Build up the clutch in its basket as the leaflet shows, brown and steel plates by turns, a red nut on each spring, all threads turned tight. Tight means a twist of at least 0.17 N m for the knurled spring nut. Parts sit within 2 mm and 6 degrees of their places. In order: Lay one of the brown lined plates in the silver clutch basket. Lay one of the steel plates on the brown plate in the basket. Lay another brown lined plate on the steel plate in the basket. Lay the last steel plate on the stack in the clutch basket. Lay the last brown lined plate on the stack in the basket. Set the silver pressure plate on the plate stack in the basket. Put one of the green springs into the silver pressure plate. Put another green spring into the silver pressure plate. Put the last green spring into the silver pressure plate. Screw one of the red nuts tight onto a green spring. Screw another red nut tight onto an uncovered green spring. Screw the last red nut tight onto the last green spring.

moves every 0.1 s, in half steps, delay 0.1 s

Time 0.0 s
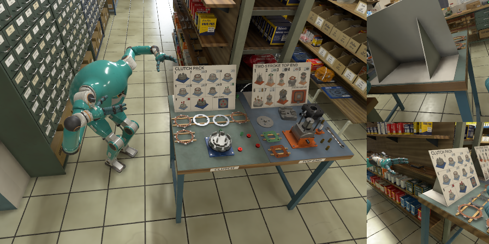C545 R421689477562508578578491438126t500425646i512574647m488574647e356751450 L482719624545507411416536460126t500575645i512426647m488426647e398742717

hold
R500496500 L500496500
R498488501e505490501 L500488500e508508498
R498476501e508480502 L498478501e513514495
R498466501e508470502 L498466501e518510494
R500458500e508462502 L500458500500500500500e522500494
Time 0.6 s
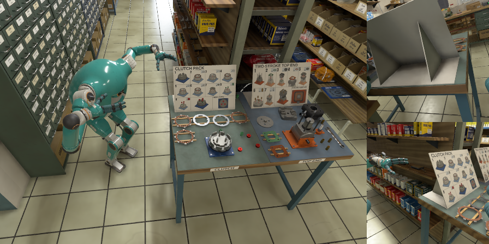C545 R421685477562507578578491438126t500425646i512574647m488574647e357749451 L481716625545507411416536460126t500575645i512426647m488426647e400743716

R498448501499500498500e508452502 L500448500e525490495
R500446500e505450501 L500446500499500498500e523484496
R500452500e504454502 L500452500e519482496
R498454501e504454502 L500454500e517480497
R498458501e502458503 L498458501e514478496
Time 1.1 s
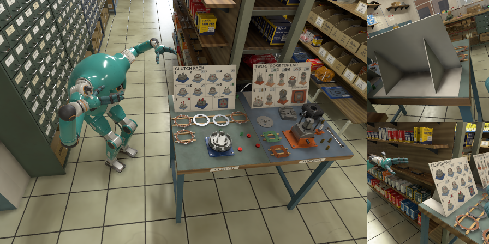C545 R420672477562507578578490438126t500425646i512574647m488574647e359737451 L481702625545506411416537460126t500575645i512426647m488426647e406741715

R500462500e502462503 L498462501e511480496
R500462500e500462504 L500464500e511478496
R498458501e500458504 L500458500e513476495
R498456501499500498500e501454506 L498454501e513474495
R498454501e500454507 L498454501e511472496
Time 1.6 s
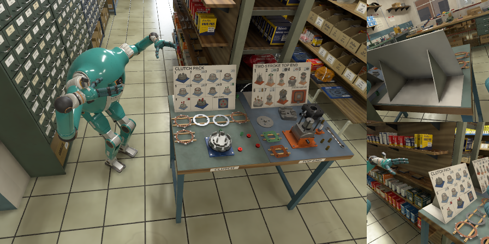C545 R420660477562507578578490438126t500425646i512574647m488574647e359725452 L481691625545506411416537460126t500575645i512426647m488426647e409735714

R498454501e498452508 L500456500499500498500e510470497
R498454501e498452508 L500454500e511470496
R499456503e496452509 L498456501e510472494
R498456501e496450509 L498456501e510470494
R500460500e495454512 L500460500e510472494
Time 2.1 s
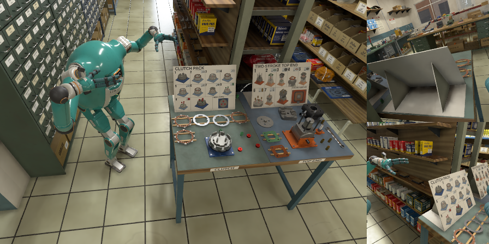C545 R420647478562507578578489439126t500425646i512574647m488574647e359712454 L481678625545505411417538460126t500575645i512426647m488426647e413727713

R500462500e494454513 L499462498e510472494
R503466498e493454516 L502466499501500502500e509474492
R505474497e490458519 L502474499e507476492
R506488499499500503500e489470518 L503488498502500503500e504486491
R510504497500500504500e492488509 L505500497e507498492
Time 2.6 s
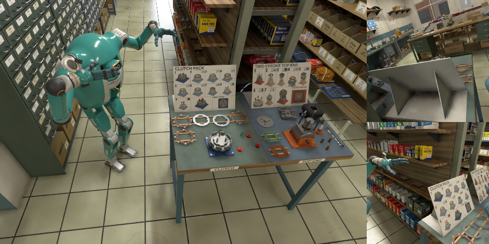C545 R420638477562507578578489439126t500425646i512574647m488574647e357700458 L481669625545505411416537460126t500575645i512426647m488426647e415721711

R507508496502500503500e497500502 L503506498502500503500e506502494
L502502499
hold
hold
hold
